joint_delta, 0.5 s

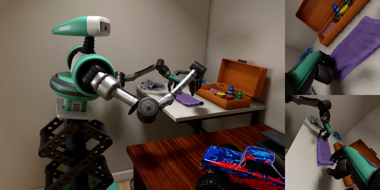R joints 62 41 -23 87 86 -80 -41, 606 -202 109, 17 20 -96, 42 87 26, 24, tips 15 27 125, 21 66 125, 4 67 125, -13 67 122, -27 69 109. L joints 64 15 -43 88 17 -91 32, 637 74 24, 3 14 -99, -100 8 -2, 24, tips 15 -27 125, 21 -67 125, 4 -67 125, -12 -67 121, -28 -68 109. Torso joints 189. Base. Camera -102 -1298 498, 33 89 -31, 94 -35 1

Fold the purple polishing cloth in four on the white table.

R500500500500500500500499t500500500i500501500m500500500r500500500l499500501 L500500500500500500500486t500492500i500507500m500507500r500506500l500509500 B500500500
